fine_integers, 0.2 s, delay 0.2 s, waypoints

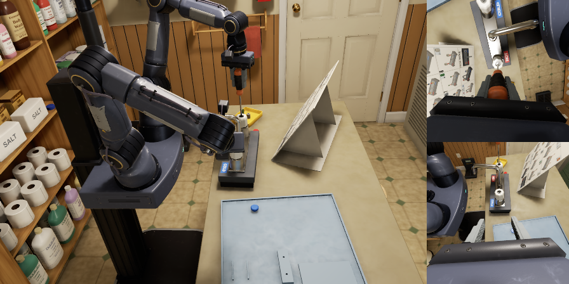R 390 -246 281, 0 71 -71, 100 0 0, 58. L 413 146 295, 0 0 -100, -94 35 0, 29. Base. Camera 489 -1052 867, -14 81 -57, 99 10 -10
39007,-24619,28060,-17580,-17656,-7274,5848,41277,14616,29470,-17851,25837,23,2892,0,0,0

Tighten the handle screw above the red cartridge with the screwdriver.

39009,-24671,28088,-17518,-17640,-7268,5848,41343,14633,29518,-23913,20367,46,6,-3,-7,1
